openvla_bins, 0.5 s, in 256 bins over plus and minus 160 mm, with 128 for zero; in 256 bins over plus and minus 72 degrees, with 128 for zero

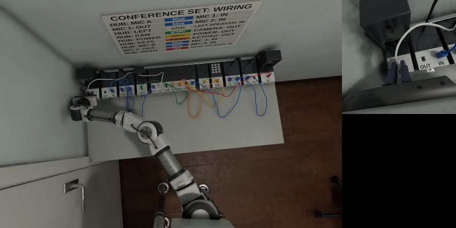R -435 -108 1278, -5 -46 89, 100 -10 0, 10. Base. Camera 1319, 0 -13 -99

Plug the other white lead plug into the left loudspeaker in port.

128 129 138 128 128 128 0 128 128 128
